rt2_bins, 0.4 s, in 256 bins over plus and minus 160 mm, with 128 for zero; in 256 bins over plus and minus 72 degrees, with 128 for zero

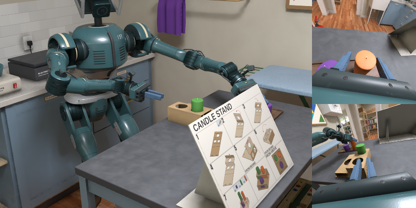R 480 24 932, 87 47 -13, 47 -88 0, 15. L 786 305 912, 85 -2 -52, -2 -100 0, 72. Camera 1744 -941 1498, -75 56 -35, 61 80 -3

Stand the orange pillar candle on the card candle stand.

0 128 128 128 128 128 128 219 128 128 128 128 128 128 167
